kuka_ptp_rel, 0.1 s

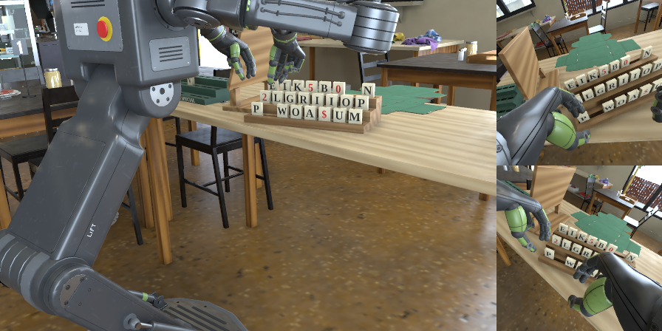R joints 66 60 -70 134 -127 66 -106, 406 -121 941, -5 34 -94, 99 15 0, 30, tips 15 24 124, 24 69 125, 7 70 125, -10 40 66, -21 39 60. L joints 56 28 -60 123 32 -95 88, 454 22 938, 5 -33 -94, -99 -15 0, 31, tips 15 -24 125, 24 -70 125, 6 -70 125, -10 -40 66, -22 -39 59. Torso joints 393. Base. Camera -644 -886 1127, 73 61 -32, 63 -78 -4

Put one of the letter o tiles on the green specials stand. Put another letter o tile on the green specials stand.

R: PTP_REL {A1 0.01, A2 0.01, A3 0.01, A4 0.06, A5 -0.02, A6 0.03, A7 0.05}
L: PTP_REL {A1 -0.01, A2 0.02, A3 0.01, A4 0.07, A5 -0.01, A6 -0.04, A7 0.03}
L: GRIP(30.9)
SET_base({forward -3.7, left -11.8, turn_left -0.04})
